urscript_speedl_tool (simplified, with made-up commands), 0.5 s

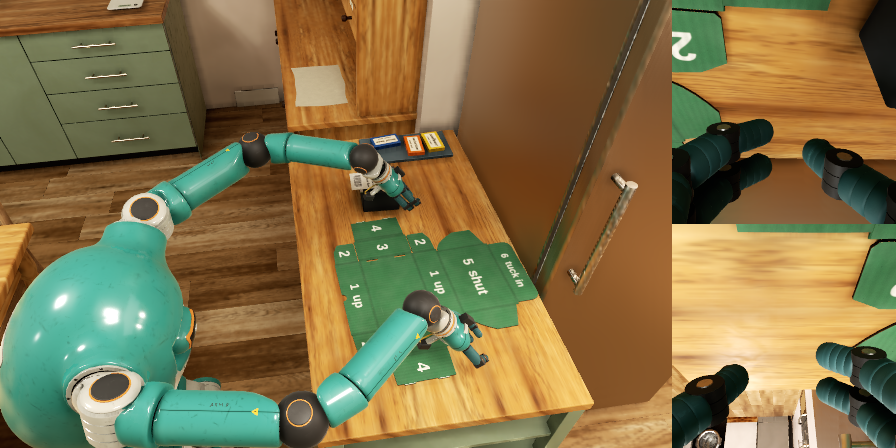R 283 978 588, 61 78 12, -20 1 98, 39, tips 0 -29 144, 12 26 146, -12 26 146. L 182 945 1039, 58 79 22, -26 -9 96, 17, tips 0 20 146, 12 -14 147, -12 -14 147. Base. Camera 1898, -2 71 71, 100 3 0

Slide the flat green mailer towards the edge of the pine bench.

right: speedl(in_tool([0.042, -0.007, 0.016, 0.01, 0.00, 0.01]), a=5)
right: rq_move(164)
right: set_thumb([0.000, -0.006, 0.002])
right: set_index([0.000, 0.011, 0.001])
right: set_middle([0.000, 0.011, 0.001])
left: speedl(in_tool([0.038, -0.017, 0.037, 0.01, 0.00, 0.01]), a=5)
left: rq_move(248)
left: set_thumb([0.000, -0.012, -0.004])
left: set_index([0.000, 0.006, -0.002])
left: set_middle([0.000, 0.006, -0.002])
set_base([0.000, 0.000, 0.000])
